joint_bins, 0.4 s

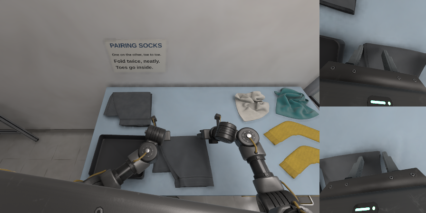R joints 13 16 -16 89 -57 -62 64, 506 -186 868, 34 20 -92, 22 -97 -13, 53. L joints 7 0 -44 92 33 -75 21, 463 49 869, 39 -7 -92, 12 -98 12, 53. Torso joints 940. Base. Head 8 54. Camera 122 10 1626, 58 8 -81, 14 -99 0

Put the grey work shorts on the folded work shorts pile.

128 130 120 120 146 135 116 123 124 124 137 120 120 138 127 122 128 128 128 128 128 128
